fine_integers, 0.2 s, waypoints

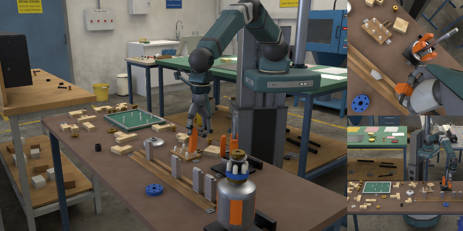R 532 -449 203, 30 -53 -79, -39 69 -61, 12, tips 18 52 119, 24 79 99, 4 80 104. Base. Camera 1526 -570 569, -95 7 -29, 8 100 -2
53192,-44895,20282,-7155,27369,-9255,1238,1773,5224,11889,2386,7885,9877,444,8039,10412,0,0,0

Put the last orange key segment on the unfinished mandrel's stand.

53543,-40827,23162,-5667,28085,-9365,0,1908,6289,11301,2368,7659,9871,449,7847,10398,-16,0,3
